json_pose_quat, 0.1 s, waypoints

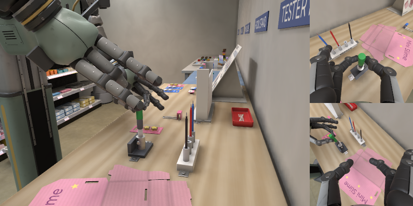R 616 -362 1054, 30 58 -76, 89 -45 1, 39, tips 0 -29 145, 23 101 131, 0 28 146, -23 103 129. L 552 -161 956, 67 -47 -57, -58 -81 -2, 10, tips 0 15 143, 23 -77 145, 0 -13 146, -23 -78 145. Camera 838 -689 1134, -39 88 -27, 92 40 -3
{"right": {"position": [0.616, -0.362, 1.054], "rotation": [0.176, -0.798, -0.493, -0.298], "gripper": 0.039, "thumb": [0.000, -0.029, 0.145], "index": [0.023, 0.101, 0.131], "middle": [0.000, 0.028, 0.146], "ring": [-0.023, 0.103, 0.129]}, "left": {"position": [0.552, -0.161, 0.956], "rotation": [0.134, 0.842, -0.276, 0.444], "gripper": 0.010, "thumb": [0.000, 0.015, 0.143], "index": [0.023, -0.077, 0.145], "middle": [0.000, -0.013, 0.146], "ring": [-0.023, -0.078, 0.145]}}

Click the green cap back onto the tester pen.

{"right": {"position": [0.618, -0.362, 1.053], "rotation": [0.173, -0.799, -0.496, -0.294], "gripper": 0.040, "index": [0.023, 0.102, 0.130], "ring": [-0.023, 0.102, 0.130]}, "left": {"position": [0.552, -0.160, 0.940], "rotation": [0.129, 0.847, -0.279, 0.434], "gripper": 0.000, "thumb": [0.000, -0.017, 0.124], "index": [0.023, -0.078, 0.145], "middle": [0.000, 0.036, 0.108], "ring": [-0.023, -0.079, 0.145]}}
